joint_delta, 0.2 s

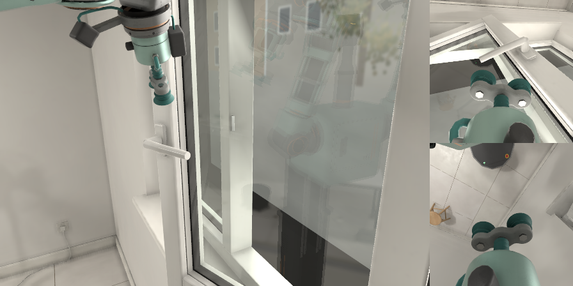R joints 170 -1 55 65 -24 -110 78, 315 38 1636, 0 0 -100, 0 100 0, 40. L joints 169 -13 -54 88 21 -78 -38, 324 539 1586, -11 44 -89, -53 73 43, 40. Torso joints 845. Camera 563 81 1651, -30 91 -29, 95 30 -2

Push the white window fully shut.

R501501499502499501500500 L510481436556350566644500
